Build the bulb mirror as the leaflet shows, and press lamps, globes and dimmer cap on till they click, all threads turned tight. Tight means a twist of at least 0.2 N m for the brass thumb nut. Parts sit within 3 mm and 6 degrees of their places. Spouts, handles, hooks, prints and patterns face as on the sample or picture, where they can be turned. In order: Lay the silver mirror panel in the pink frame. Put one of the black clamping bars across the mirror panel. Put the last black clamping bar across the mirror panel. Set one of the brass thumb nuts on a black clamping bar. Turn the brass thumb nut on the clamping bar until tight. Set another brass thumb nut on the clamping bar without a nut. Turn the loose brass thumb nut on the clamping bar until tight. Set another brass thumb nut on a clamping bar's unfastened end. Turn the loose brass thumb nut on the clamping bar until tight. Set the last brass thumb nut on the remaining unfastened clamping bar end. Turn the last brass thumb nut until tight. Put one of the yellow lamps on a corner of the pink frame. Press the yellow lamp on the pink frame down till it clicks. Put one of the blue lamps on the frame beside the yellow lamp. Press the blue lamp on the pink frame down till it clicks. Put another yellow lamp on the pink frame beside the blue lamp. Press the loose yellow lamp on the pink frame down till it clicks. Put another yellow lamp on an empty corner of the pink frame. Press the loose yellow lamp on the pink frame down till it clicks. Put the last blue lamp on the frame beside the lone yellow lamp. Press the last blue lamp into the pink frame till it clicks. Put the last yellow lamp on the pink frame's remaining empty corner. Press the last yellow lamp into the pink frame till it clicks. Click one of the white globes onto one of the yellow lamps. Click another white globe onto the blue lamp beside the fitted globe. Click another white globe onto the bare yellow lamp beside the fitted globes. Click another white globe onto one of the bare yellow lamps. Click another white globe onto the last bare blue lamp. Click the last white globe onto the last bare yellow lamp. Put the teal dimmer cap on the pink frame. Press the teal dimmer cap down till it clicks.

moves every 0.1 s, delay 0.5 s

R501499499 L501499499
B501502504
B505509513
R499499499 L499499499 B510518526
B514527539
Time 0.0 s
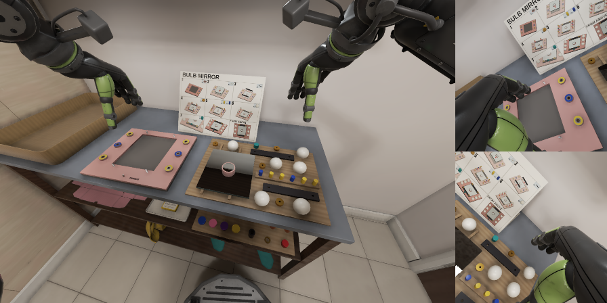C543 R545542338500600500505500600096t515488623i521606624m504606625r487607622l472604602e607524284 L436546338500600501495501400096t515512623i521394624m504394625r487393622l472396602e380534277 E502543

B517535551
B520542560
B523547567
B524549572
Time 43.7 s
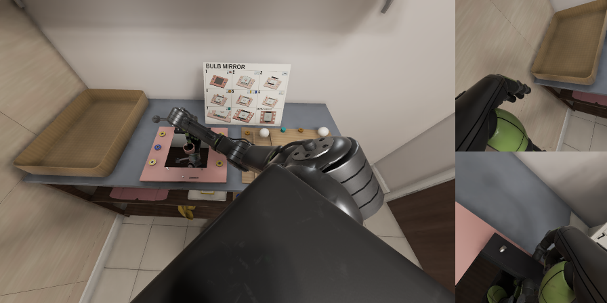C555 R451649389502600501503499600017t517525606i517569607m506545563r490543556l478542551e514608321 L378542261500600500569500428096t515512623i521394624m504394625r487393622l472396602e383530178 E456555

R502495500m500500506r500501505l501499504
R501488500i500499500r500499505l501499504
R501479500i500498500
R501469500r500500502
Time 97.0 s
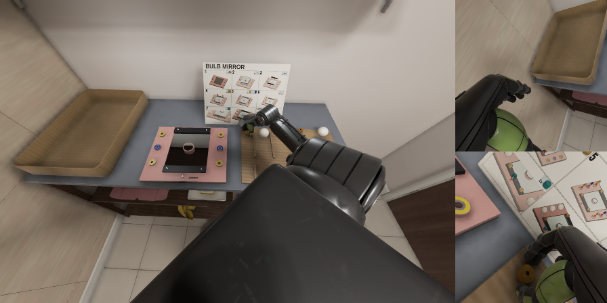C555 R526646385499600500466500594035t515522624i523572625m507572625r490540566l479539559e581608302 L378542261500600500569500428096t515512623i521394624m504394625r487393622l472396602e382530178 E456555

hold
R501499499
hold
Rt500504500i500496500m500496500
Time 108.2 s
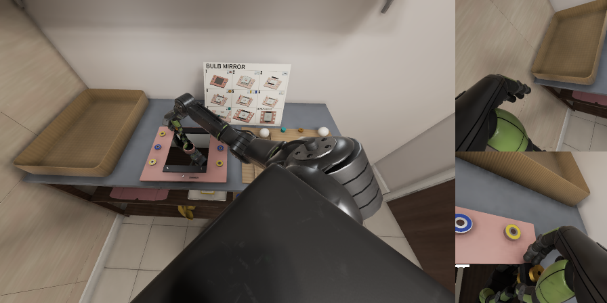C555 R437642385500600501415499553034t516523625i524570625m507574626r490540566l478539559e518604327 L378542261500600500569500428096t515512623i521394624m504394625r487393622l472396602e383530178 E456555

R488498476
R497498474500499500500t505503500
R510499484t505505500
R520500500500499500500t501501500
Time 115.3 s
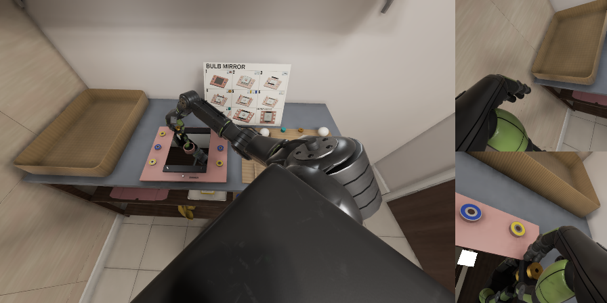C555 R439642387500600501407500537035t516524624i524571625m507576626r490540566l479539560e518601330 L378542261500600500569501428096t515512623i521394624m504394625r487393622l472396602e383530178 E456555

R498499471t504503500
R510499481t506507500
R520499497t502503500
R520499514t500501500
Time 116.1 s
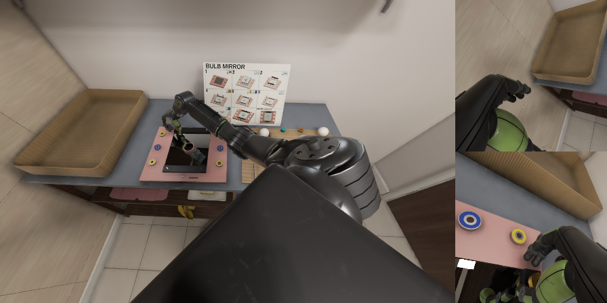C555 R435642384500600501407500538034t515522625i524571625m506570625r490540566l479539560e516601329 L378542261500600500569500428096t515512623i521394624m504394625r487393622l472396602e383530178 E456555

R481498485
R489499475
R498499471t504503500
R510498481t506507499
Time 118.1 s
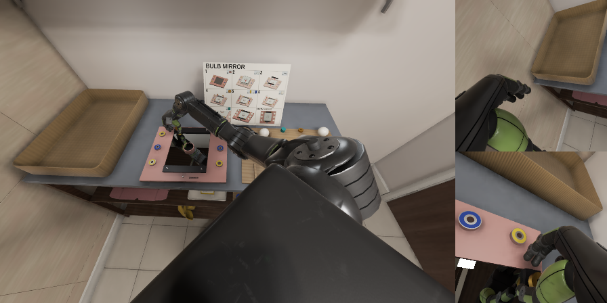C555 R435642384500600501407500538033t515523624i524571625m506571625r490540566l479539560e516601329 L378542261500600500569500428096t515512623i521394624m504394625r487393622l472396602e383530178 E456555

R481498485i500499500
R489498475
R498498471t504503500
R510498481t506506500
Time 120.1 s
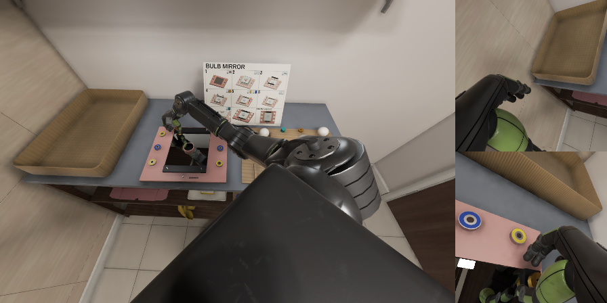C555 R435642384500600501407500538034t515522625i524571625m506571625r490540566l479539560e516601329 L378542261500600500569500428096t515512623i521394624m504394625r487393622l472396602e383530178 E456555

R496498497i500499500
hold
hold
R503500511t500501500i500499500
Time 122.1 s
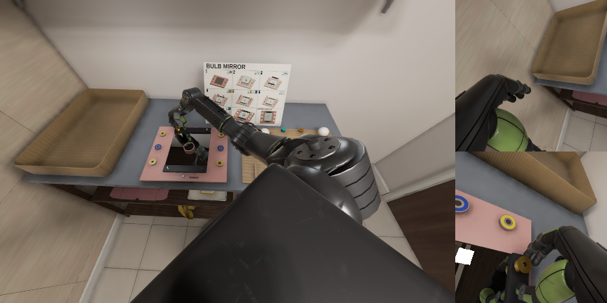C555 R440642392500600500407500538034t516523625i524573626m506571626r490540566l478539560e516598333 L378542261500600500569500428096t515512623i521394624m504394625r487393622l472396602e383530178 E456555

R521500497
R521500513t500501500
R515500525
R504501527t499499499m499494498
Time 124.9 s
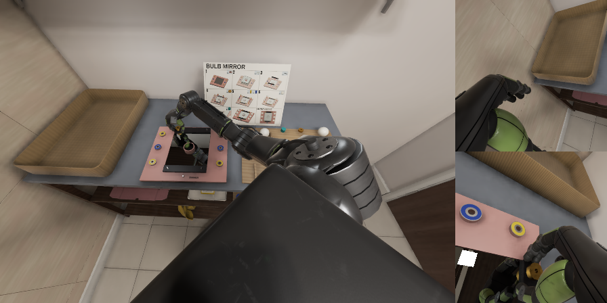C555 R439642386500600500407499537036t516523624i524570625m507576626r490540566l478539560e519601330 L378542261500600500569501428096t515512623i521394624m504394625r487393622l472396602e383530178 E456555

R498499471
R509499481t507506500
R520499496t502502500
R521499513
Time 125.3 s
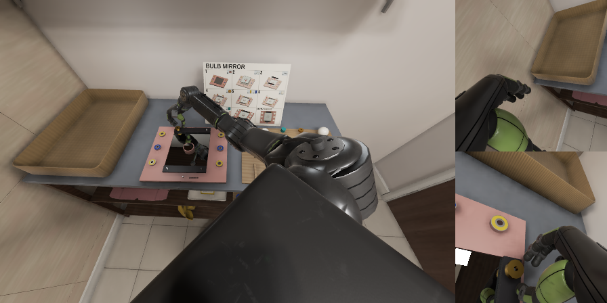C555 R436642393500600500407500538032t515523624i524571625m506570625r490540566l478539560e512595333 L378542261500600500569500428096t515512623i521394624m504394625r487393622l472396602e383530177 E456555

R515500523t499498500i500502500m499501500
R502500515m499496499
R492499502m499497499
R491498496i499498500m500499500
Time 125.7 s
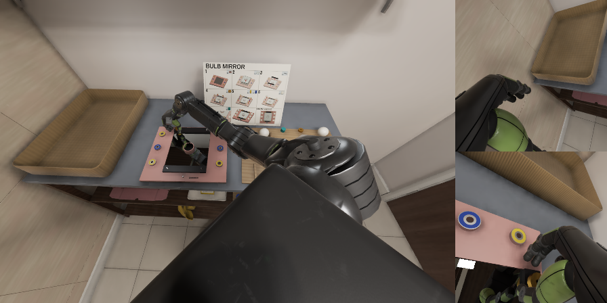C555 R435642384500600501407500538033t515523624i524570625m507570625r490540566l478539560e516601330 L378542261500600500569500428096t515512623i521394624m504394625r487393622l472396602e383530178 E456555

Ri500499500
R500499499
hold
hold
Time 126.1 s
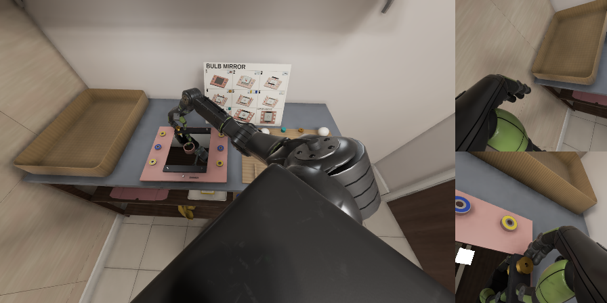C555 R440642390500600500407500538037t515522624i524574625m506573626r490540566l478539560e517599332 L378542261500600500569500428096t515512623i521394624m504394625r487393622l472396602e383530178 E456555

hold
R502499500500500501500t500505500i500495500m500494500
R503500500501500502500
R503500500i500495500m500494500
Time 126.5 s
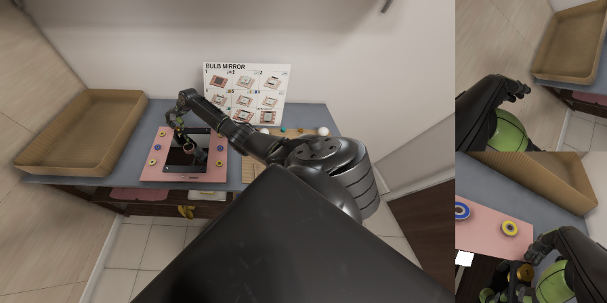C555 R437642389500600500407500538036t515521624i524572625m506572626r490540566l478539560e515599331 L378542261500600500569500428096t515512623i521394624m504394625r487393622l472396602e383530178 E456555

Rt500504500i500495500m500494500
R501498500500503500500t500504500i500495500m500494500
R501499500500506500500t500504500i500499500m500497500
R501499499500511500500t500501500i500499500m500498499
R502499499500515500500t501511497i499494498m500494497r500500498l501500499
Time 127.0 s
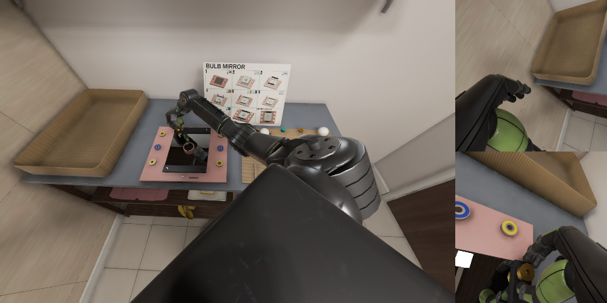C555 R437642389499600501407498538027t515525624i524568625m506567626r490540566l478539560e516599331 L378542261500600500569500428096t515512623i521394624m504394625r487393622l472396602e383530178 E456555

R502499498500517500500t503521493i498489497m500489495r500500497l501500497
R501499499500517500500t504528489i498485495m499486493
R501499499500518500500t505526490r500500497l501500497
R501498499500518500500t506524492m499487495r500500497l500500498
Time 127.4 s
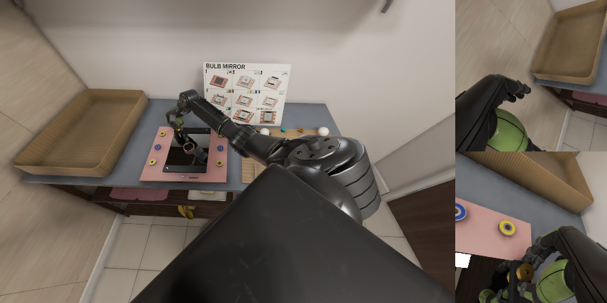C555 R437642389499600501410498544022t515528625i524565626m506563626r490540566l478539560e516600331 L378542261500600500569500428096t515512623i521394624m504394625r487393622l472396602e383530178 E456555

R501498499500518500500t507526490i497485495m500486494r500500497l500500498
R501498499500518500500r500500497l500500498
R501499499500517500500t508526490m499485493r500500497l500501498
R501499498500514500500l500501498e493499497
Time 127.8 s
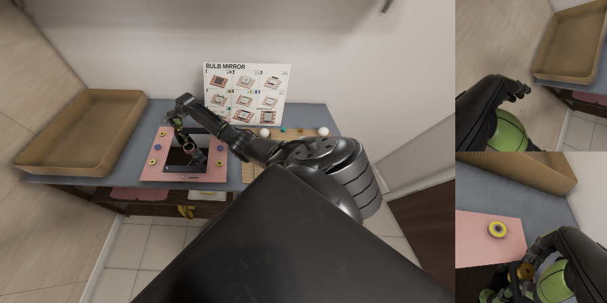C555 R438642389499600501424498565018t512531624i524564625m506562625r490540564l479539557e516603328 L378542261500600500569500428096t515512623i521394624m504394625r487393622l472396602e383530178 E456555

R501498499500508500500t509526490r500501498l500501498
hold
hold
R501498499t510526490i496485495m501486494r499501499l500501499
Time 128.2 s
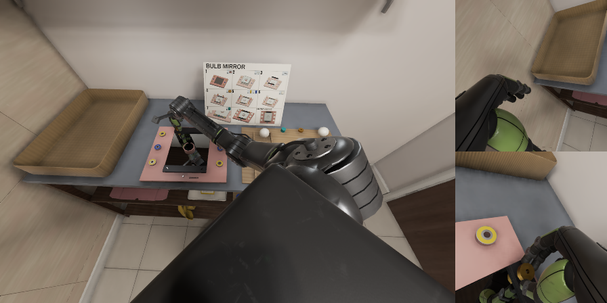C555 R438642389499600501444498583018t512531624i525563625m507563625r490540560l479540554e513605324 L378542261500600500569500428096t515512623i521394624m504394625r487393622l472396602e383530178 E456555

hold
hold
R501498498i496484494r500501499l500500499
R500498497
Ri497483494m499489495r500501499
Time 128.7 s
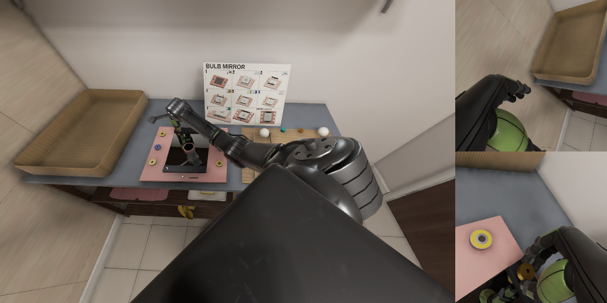C555 R438643389499600502453498588017t512531624i525564625m505561625r491541558l479541552e512605323 L378542261500600500569500428096t515512623i521394624m504394625r487393622l472396602e383530177 E456555

hold
hold
R501498499500500500500
hold
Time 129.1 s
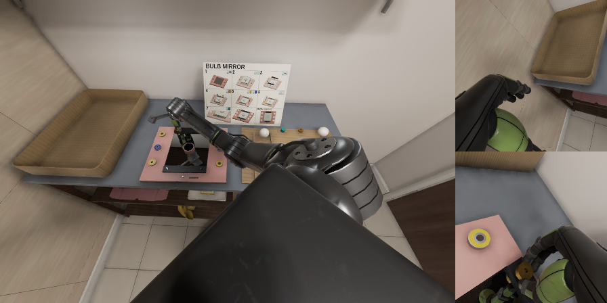C555 R438642389500600502453498588017t515531624i524565626m507560625r490542557l478542551e512605323 L378542261500600500569500428096t515512623i521394624m504394625r487393622l472396602e383530177 E456555

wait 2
R501499499
hold
Ri498482494m499491496r500501500
hold
R500498499500498500500t505519494i498487496m500494498
R499498498499492500500t501506499i499496499m501499500r500499500
R498498497498485499500t500499500i499501500m501502500
R498498497499482500500t500497500i500503500m500504500
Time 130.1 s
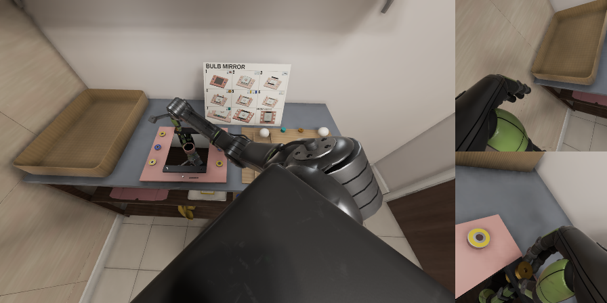C555 R438642389500600502453498588016t515531624i523565626m506558624r490542556l478542551e512605323 L378542261500600500569500428096t515512623i521394624m504394625r487393622l472396602e383530177 E456555

R498498497499481501500t500495500i500504500m500507500
R498499497500481500500t500492500i500507499m500513500r500499502l500499501
R499499498500483500500t500494500i500505499m500512500r500499506l501498505
R501498499500490500500t500497500i500501500m500508500r500499505l501499504
Rm500501500l501499506
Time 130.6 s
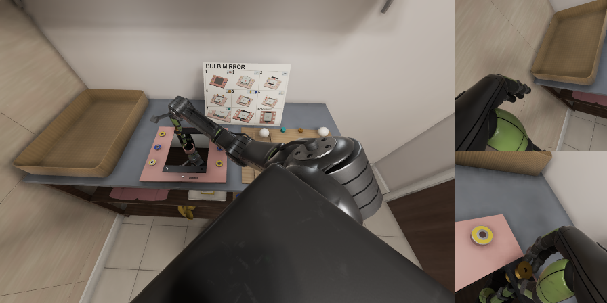C555 R438642389501600501444500583019t515530624i523567626m506559625r490542556l478542551e513604325 L378542261500600500569500428096t515512623i521394624m504394625r487393622l472396602e383530177 E456555

R501499500m500498500r500500502
Ri500499500m500497500r500500502l500499504
R502499502500499501500i500498499m500501500r500500504
R506499511500498500500t500508499i500495499m500498499r500500502l500500501
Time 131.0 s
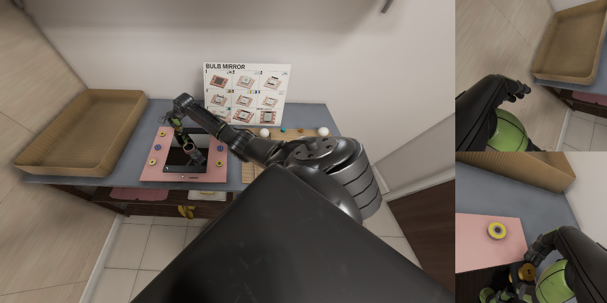C555 R437642389500600500423500564035t515523624i523573625m506571625r490541558l478540552e516603328 L378542261500600500569500428096t515512623i521394624m504394625r487393622l472396602e383530178 E456555

R506499517500497500500t500501500i500499500m500499500r500500502
R493499507500497500500t500509498i500496499m500495499r500500499l501500499
R483499491500497500500t500497501i500502501m500500501r500500501l501500500
R484498477500497500500t500497501
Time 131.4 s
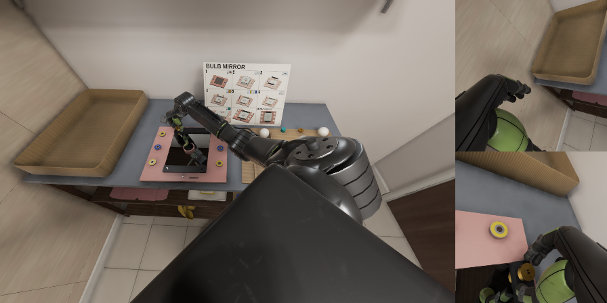C555 R437642389500600500422500562035t515522624i523572626m506572625r490541563l479539558e516602328 L378542261500600500569500428096t515512623i521394624m504394625r487393622l472396602e383530178 E456555

R492498471500497501500t506499501i500503501l500500501
R506498479500497501500t507504500
R520499494500497500500
R524499511500496500500t500501500
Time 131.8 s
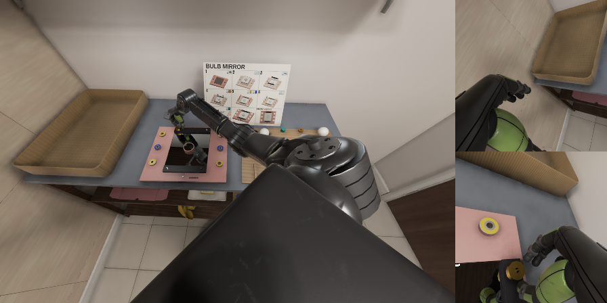C555 R437642393500600500419500559029t515526624i523569625m506570625r490541565l479539559e514599330 L378542261500600500569500428096t515512623i521394624m504394625r487393622l472396602e383530178 E456555

R519500523500497500500
R508501527499497500500m500493499
R495500521500497499500i499495499m500495499
R482498503500497500500m500499500
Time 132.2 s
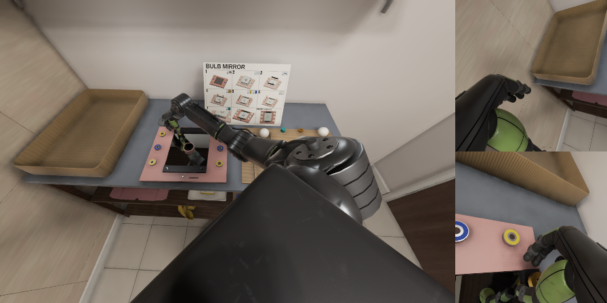C555 R435642384500600500416500555034t515522625i523571626m506571625r490541566l479539560e516603328 L378542261500600500569500428096t515512623i521394624m504394625r487393622l472396602e383530178 E456555

R478498486500497500500
R487498476501497500500m500501500
R497498472500497501500
R511499481500497501500t505507499i500501500
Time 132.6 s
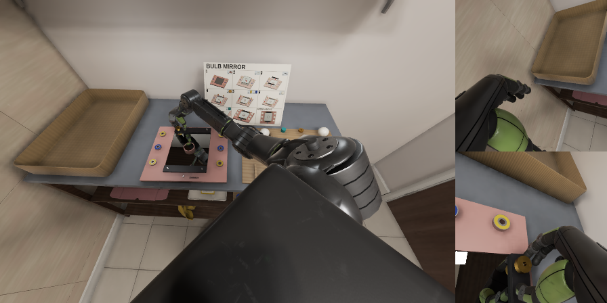C555 R441642392500600500413500550035t515523625i524573626m506572626r490541566l479539560e518600331 L378542261500600500569500428096t515512623i521394624m504394625r487393622l472396602e383530178 E456555

R522499497500497500500t501502499
R521499514500497500500
R515500523500497500500t499498500i500501500m500499499
R502500515500497499500i500501500m499495498
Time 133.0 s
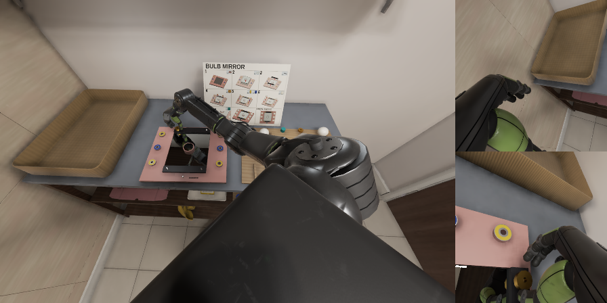C555 R434642388501600500411500546038t511517625i524570625m506571626r490541566l479539560e513598330 L378542261500600500569500428096t515512623i521394624m504394625r487393622l472396602e383530177 E456555

R491499501500497499500m499497499
R491498496t500499500
hold
Rm500501500
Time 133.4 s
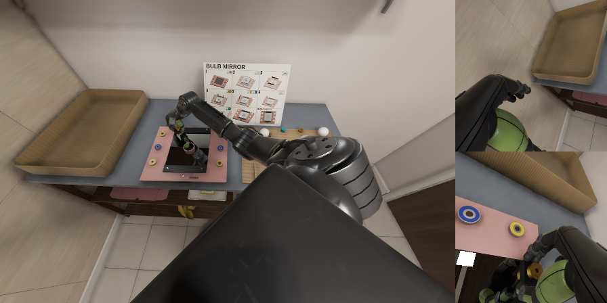C555 R439642386500600501409499541036t515523624i524571625m507577627r490541566l479539560e519602330 L378542261500600500569501428096t515512623i521394624m504394625r487393622l472396602e383530178 E456555

hold
hold
hold
R501500500
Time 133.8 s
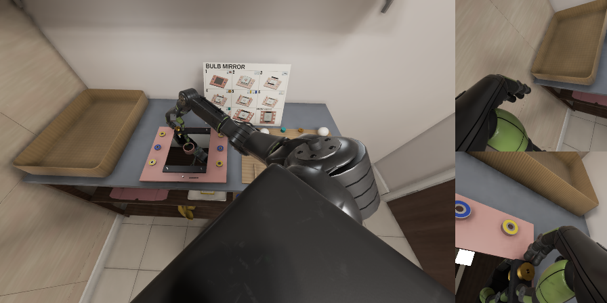C555 R437642389501600500407500537035t515522624i524572625m506572625r490541566l479539560e516598331 L378542261500600500569500428096t515512623i521394624m504394625r487393622l472396602e383530177 E456555

hold
hold
R501499500500500501500i500498500
R502499500500500502500t500504500i500495500m500496500
R503499501500500502500i500495500
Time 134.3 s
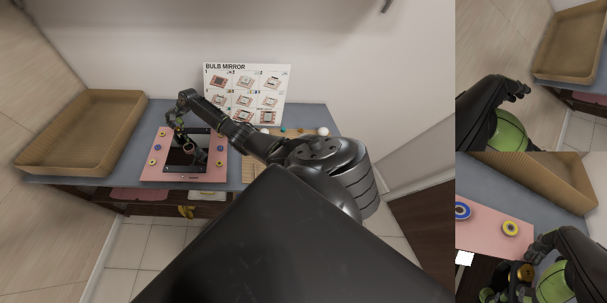C555 R437642389501600500407500538036t515521624i524572625m506573625r490541566l479539560e516598332 L378542261500600500569500428096t515512623i521394624m504394625r487393622l472396602e383530178 E456555

Rt500504500i500495500m500496500
Rt500504500i500495500m500496500
R501499499500503501500i500495500m500496500
R501499499500506501500t500503500i500499499m500496500
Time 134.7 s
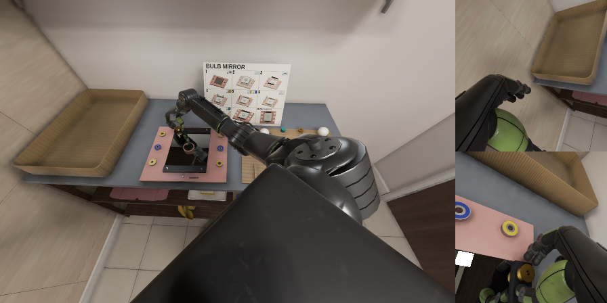C555 R437642389500600500407500538036t515521624i524571625m506573625r490541566l479539560e516598332 L378542261500600500569500428096t515512623i521394624m504394625r487393622l472396602e383530178 E456555

R501499499500510500500t500504500m500496500
R501499499500514500500t500499500m500496500
R501499499500517500500m500496500
R501499499500518500500t501506499i499498500m500498499
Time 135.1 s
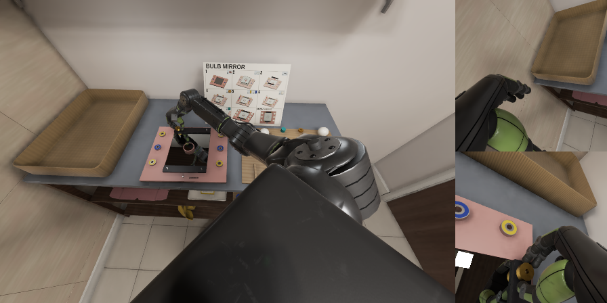C555 R437642389498600500408498538025t515527624i524566626m506567625r490541566l479539560e516599331 L378542261500600500569500428096t515512623i521394624m504394625r487393622l472396602e383530178 E456555

R502499499500518500500t502517496i499494499m500494497r500500498l500500498
R501499498500518500500t503523493i499491498m500491496r500500497l501500497
R501499498500518500500i499490497m500491496
R500499499500518500500t505522492i498489496m500489495r500500497l501501497
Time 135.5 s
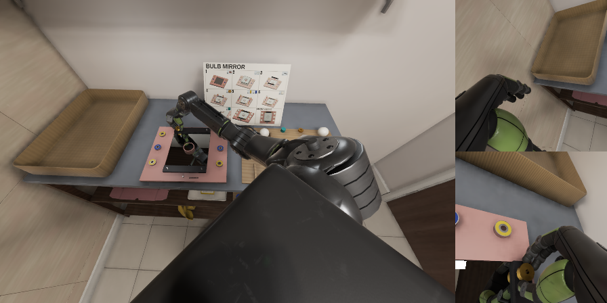C555 R437642389498600501416498554023t514527624i524566625m506564625r490541566l479539560e517601330 L378542261500600500569500428096t515512623i521394624m504394625r487393622l472396602e383530178 E456555

R500499499500516500500t507523492i497487496m499488495r500500497
R501498499500514500500t508525491m499487494l500500498
R501498499500508499500t510525491r500500497l500500498
R501499499500503499500l500500498
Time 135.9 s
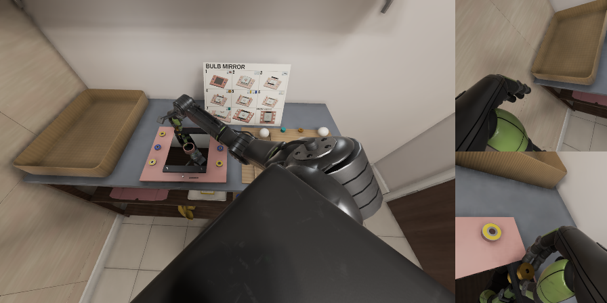C555 R438642389498600501434498575018t512531624i524565625m506563625r490541564l479539558e516604326 L378542261500600500569500428096t515512623i521394624m504394625r487393622l472396602e383530178 E456555

hold
Rt511525490r499501498l500501498
R501499499500501500500
R501499499500506500500
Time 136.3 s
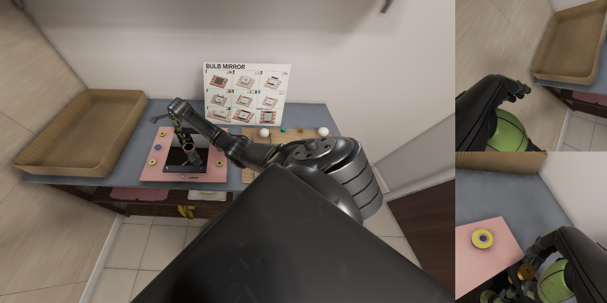C555 R438642389498600502452498588017t510531623i524564625m506563625r490540561l479540555e512606323 L378542261500600500569500428096t515512623i521394624m504394625r487393622l472396602e383530178 E456555

R501499499500511500500t512525490i498487495r500501499l500501499e496497501
R501498499500513500500e497495504
R502499500500513500500
R501499500500513500500t509525491r500501499
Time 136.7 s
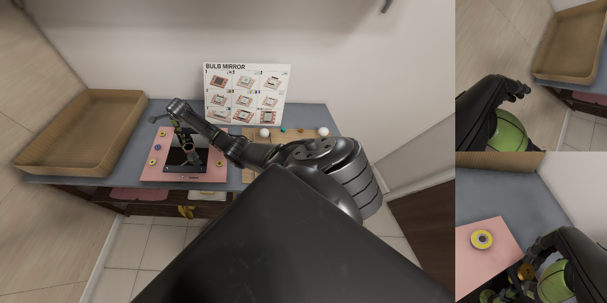C555 R438642389499600502453498588018t510531623i524564625m506563625r490541558l479540553e512605323 L378542261500600500569500428096t515512623i521394624m504394625r487393622l472396602e383530178 E456555

R501498499500513500500
R502498499500509500500
hold
hold
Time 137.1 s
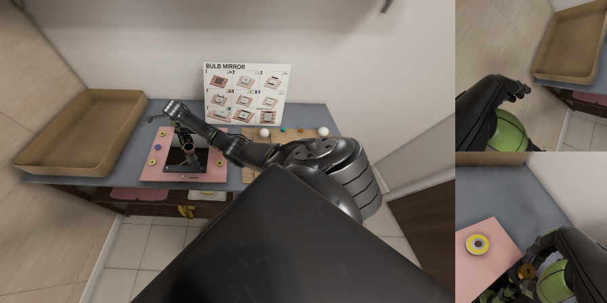C555 R438642389499600502467498594018t514531624i525564625m506564625r490542557l478541551e511605323 L378542261500600500569500428096t515512623i521394624m504394625r487393622l472396602e383530178 E456555

R502499499500505500500
R502499499500509500500
R502499499500510500500
R502499499500510500500
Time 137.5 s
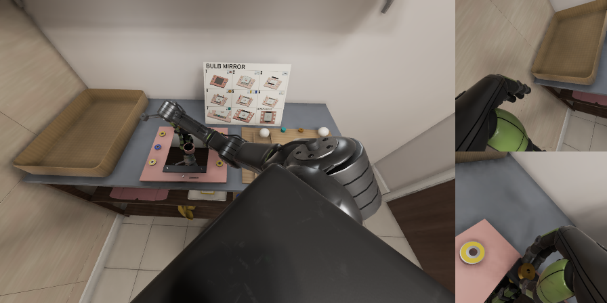C555 R438642389499600502481498598018t513531624i525564624m506564625r490543556l478542551e507604322 L378542261500600500569500428096t515512623i521394624m504394625r487393622l472396602e383530178 E456555

R502499499500507500500
Rt511524490i496486495
hold
hold
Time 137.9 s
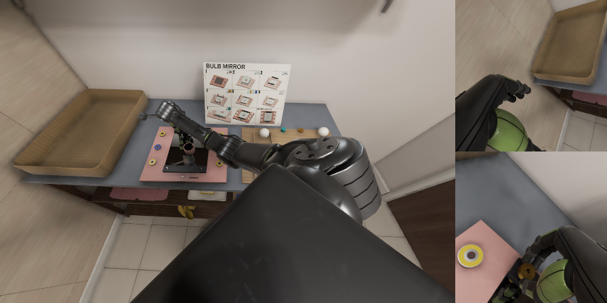C555 R437642389500600502488498599018t513531624i525564625m506564625r490543556l478542551e506603322 L378542261500600500569500428096t515512623i521394624m504394625r487393622l472396602e383530178 E456555

R499498500499492500500t507519494i498488497m500492497
R499498500498483500500t502506498i499496499m500497499
R499499500499470501500t499499500i500501500m500501500
R499499500499459501500t499497500i500503500m500504500
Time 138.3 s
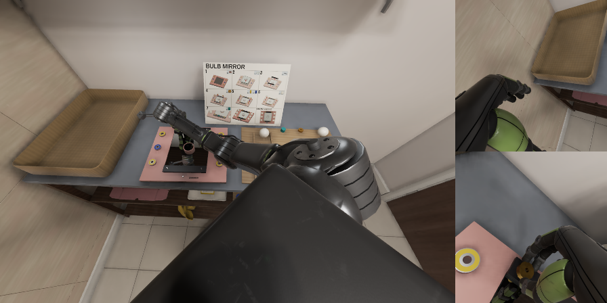C555 R438642389500600502496498600017t514532624i524565625m506561624r490543556l478542551e504603321 L378542261500600500569501428096t515512623i521394624m504394625r487393622l472396602e383530178 E456555

R499498499500462501500t498496500i501504500m500506500
R499498499501471501500t499497500
R500498500500484500500i501500500m500502500
R501498500500495500500i500498500
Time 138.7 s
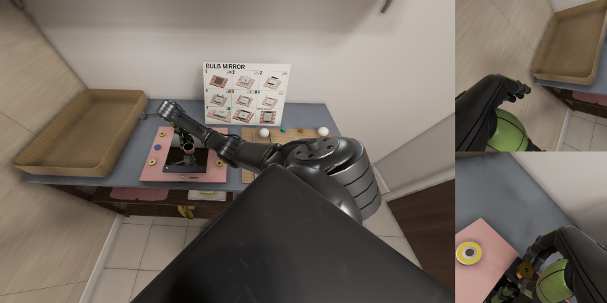C555 R438642389500600500478500598018t516531624i524566625m505561624r490543556l478542551e506603322 L378542261500600500569500428096t515512623i521394624m504394625r487393622l472396602e383530178 E456555

Rt500498500m500502500r500500503l500499501
Ri499500500
Rm501502500r500499503l501498505
Rm501501501r500497504l501499503
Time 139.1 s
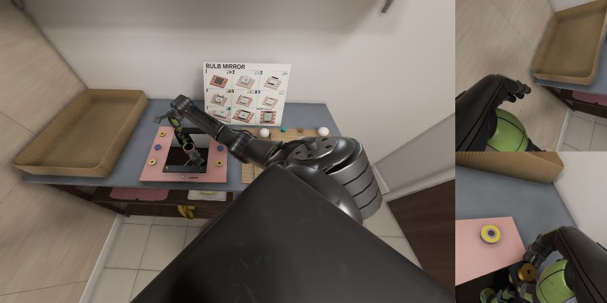C555 R437642389500600500434500575027t514526624i525570625m505567624r490543556l478542551e515603327 L378542261500600500569500428096t515512623i521394624m504394625r487393622l472396602e383530178 E456555

R502500500i500501500m501501501r500498504
Rl500500502
R502499500r500500502
Rr500500502
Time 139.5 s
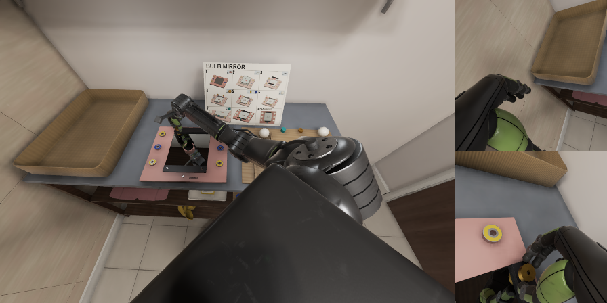C555 R437642389500600500433500574029t514525624i524569625m505568624r490542559l478541552e515603327 L378542261500600500569500428096t515512623i521394624m504394625r487393622l472396602e383530178 E456555

Rr500500502l500500502
Rr500500502
Rt501504500i500496500m500495500r500500502l501500502
R501499501501500501500e502498502
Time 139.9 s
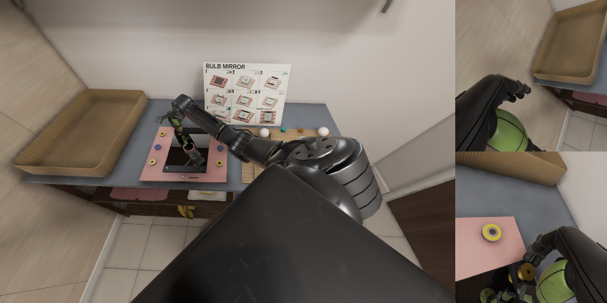C555 R437642389500600500433500574030t514525624i524570625m507570625r490540563l479540556e516603327 L378542261500600500569500428096t515512623i521394624m504394625r487393622l472396602e383530178 E456555

Ri500496500m500495500
Rt500503500i500496500m500495500
Rt500498500i500496500m500495500
R501499499500501501500t500499500i499500500m500499500
R501499499500504500500t501510498i499496499m499496498r500500499
R501499499500507500500t502521494i498491497m499491495r500500497l500500497
